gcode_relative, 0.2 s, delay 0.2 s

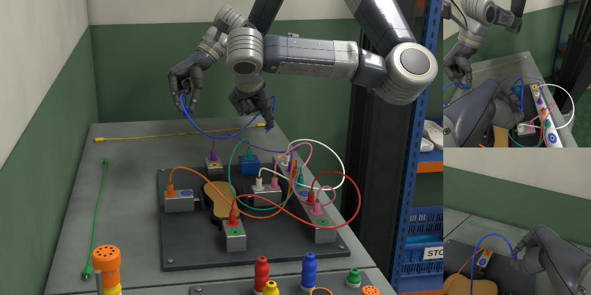R 429 144 217, 4 45 -89, 100 -7 1, 1, tips 12 35 124, 16 57 126, 6 45 62, -10 43 56, -22 41 50. L 256 256 217, -42 -9 -90, -18 98 -2, 2, tips 13 -34 124, 16 -57 126, 6 -45 62, -11 -43 56, -22 -42 51. Base. Camera 505 1318 593, -13 -92 -38, -99 14 0

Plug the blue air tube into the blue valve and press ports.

T1 G91 G1 X3.4 Y35.0 Z-24.1 A5.0 B-0.1 C1.5 S0.0
T2 G91 G1 X-24.8 Y14.9 Z-25.2 A-0.3 B5.1 C-3.9 S0.0
